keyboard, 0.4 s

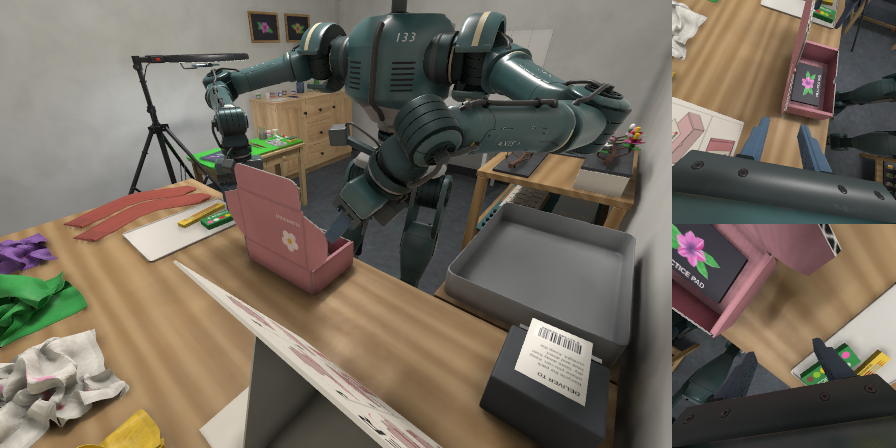R -242 356 720, 0 100 -1, -96 0 -28, 77. L 6 256 423, -46 82 36, 62 0 78, 40. Base. Camera 450, -1 51 86, 100 2 0

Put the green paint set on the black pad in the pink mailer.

R> a52 f15 w39 e31 x5
